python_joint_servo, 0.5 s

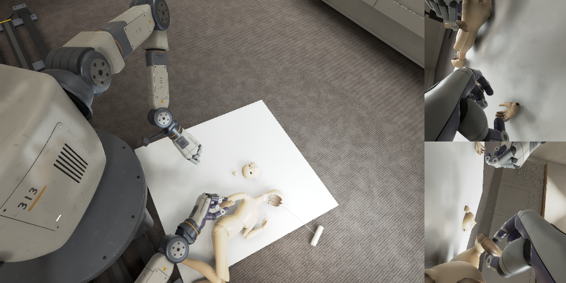R joints 27 23 -78 98 -27 -10 -6, 440 132 104, 82 41 -41, -36 91 18, 7, tips 15 31 124, 15 61 126, 7 45 63, -10 43 56, -22 42 51. L joints 12 80 -85 127 -38 -43 68, 280 317 39, 27 31 -91, -75 67 0, 25, tips 16 -18 107, 17 -75 108, 6 -43 74, -10 -41 63, -22 -39 58. Torso joints 21. Base. Camera 428 -81 908, -9 47 -88, 97 24 3
right.servo_j([0.470, 0.398, -1.356, 1.703, -0.478, -0.172, -0.113])
right.gripper.move(0.007)
right.move_thumb(0.015, 0.031, 0.124)
right.move_index(0.015, 0.061, 0.126)
right.move_middle(0.007, 0.045, 0.063)
right.move_ring(-0.010, 0.043, 0.056)
right.move_little(-0.022, 0.042, 0.051)
left.servo_j([0.208, 1.399, -1.481, 2.217, -0.658, -0.752, 1.183])
left.gripper.move(0.025)
left.move_thumb(0.016, -0.018, 0.107)
left.move_index(0.017, -0.075, 0.108)
left.move_middle(0.006, -0.043, 0.074)
left.move_ring(-0.010, -0.041, 0.063)
left.move_little(-0.022, -0.039, 0.058)
torso.move(0.021)
base.move(0.000, 0.000, 0.000)

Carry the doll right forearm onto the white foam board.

right.servo_j([0.471, 0.399, -1.357, 1.704, -0.477, -0.172, -0.113])
right.gripper.move(0.000)
right.move_thumb(0.016, 0.039, 0.122)
right.move_index(0.016, 0.052, 0.123)
right.move_little(-0.021, 0.041, 0.051)
left.servo_j([0.244, 1.452, -1.454, 2.307, -0.551, -0.758, 1.102])
left.move_thumb(0.016, -0.019, 0.106)
left.move_index(0.016, -0.075, 0.107)
left.move_ring(-0.010, -0.040, 0.066)
left.move_little(-0.021, -0.039, 0.059)
